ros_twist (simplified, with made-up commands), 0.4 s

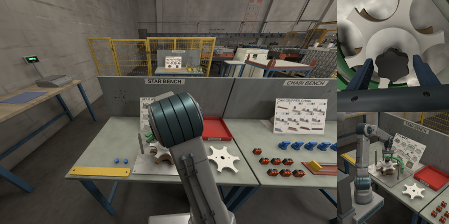R 507 128 154, 0 0 -100, -68 73 0, 65. Base. Camera 12 144 689, 83 -6 -56, -7 -100 0

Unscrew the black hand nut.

twist: {linear: {x: 0.001, y: 0.001, z: 0.001}, angular: {x: 0.00, y: 0.00, z: 0.00}}
gripper: {position: 0.037}
cmd_vel: {linear: {x: 0.000, y: 0.000}, angular: {z: 0.000}}
